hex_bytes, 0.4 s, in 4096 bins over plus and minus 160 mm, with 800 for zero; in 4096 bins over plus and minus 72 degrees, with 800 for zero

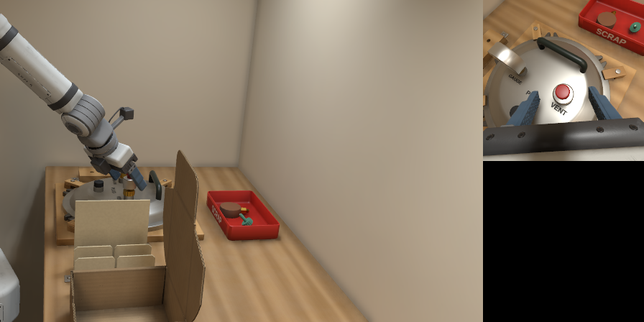R -212 501 1281, 36 78 51, 82 0 -58, 76. Camera 615, 4 31 95, 99 -11 0

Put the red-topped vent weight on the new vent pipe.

99C80A51F8008008004E6
